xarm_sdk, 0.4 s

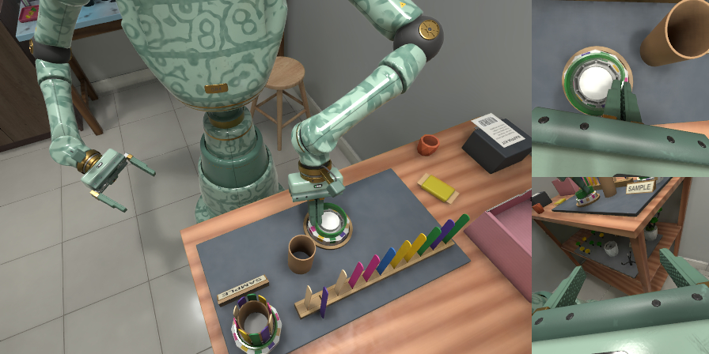R 324 -241 847, 50 80 -33, 83 -55 -6, 110. L 482 203 863, 41 2 -91, 4 -100 0, 3. Base. Camera 803 70 1495, -59 4 -81, 12 99 -4
right.set_servo_cartesian([324.2, -241.3, 847.1, -169.2, -70.4, 46.5])
right.set_gripper_position(850)
left.set_servo_cartesian([482.0, 202.6, 862.7, -180.0, -24.1, 2.2])
left.set_gripper_position(24)
base.move(0.0, 0.0, 0.0)

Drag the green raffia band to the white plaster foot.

right.set_servo_cartesian([324.0, -241.1, 847.2, -169.3, -70.4, 46.5])
left.set_servo_cartesian([482.3, 203.0, 862.5, -180.0, -24.1, 2.2])
left.set_gripper_position(248)
